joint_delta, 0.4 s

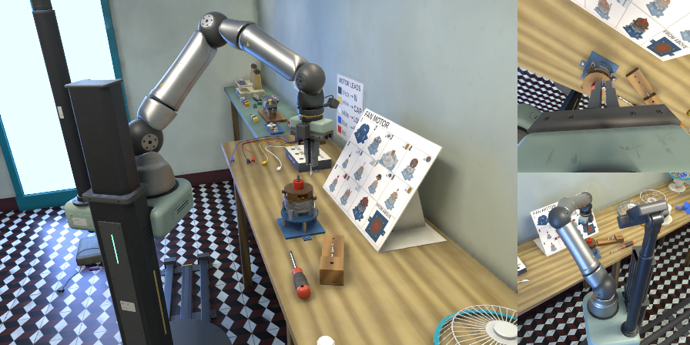R joints 39 40 -68 103 41 66 89, 69 -494 196, 0 0 -100, -48 -88 0, 7. Torso joints 507. Base. Camera -994 -691 610, 88 29 -38, 29 -96 -7

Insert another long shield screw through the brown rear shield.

R464477526540487460423493
